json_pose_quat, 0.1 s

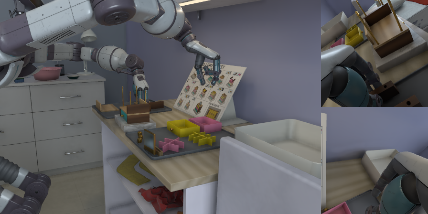R 902 -74 222, 4 -3 -100, 79 -60 5, 11, tips 22 36 153, 23 80 155, 9 54 93. L 649 266 44, 1 -5 -100, -31 95 -5, 8, tips 21 -44 153, 34 -73 155, 9 -73 154. Base. Camera 529 -1208 388, 15 96 -23, 99 -15 0
{"right": {"position": [0.902, -0.074, 0.222], "rotation": [0.024, 0.896, 0.444, 0.013], "gripper": 0.011, "thumb": [0.022, 0.036, 0.153], "index": [0.023, 0.080, 0.155], "middle": [0.009, 0.054, 0.093]}, "left": {"position": [0.649, 0.266, 0.044], "rotation": [0.003, -0.156, 0.987, -0.027], "gripper": 0.008, "thumb": [0.021, -0.044, 0.153], "index": [0.034, -0.073, 0.155], "middle": [0.009, -0.073, 0.154]}, "base": [0.000, 0.000, 0.000]}

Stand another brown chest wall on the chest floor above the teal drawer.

{"right": {"middle": [0.009, 0.054, 0.092]}, "left": {"position": [0.649, 0.265, 0.061], "gripper": 0.000, "thumb": [0.024, -0.068, 0.144], "index": [0.032, -0.061, 0.151], "middle": [0.008, -0.062, 0.149]}}
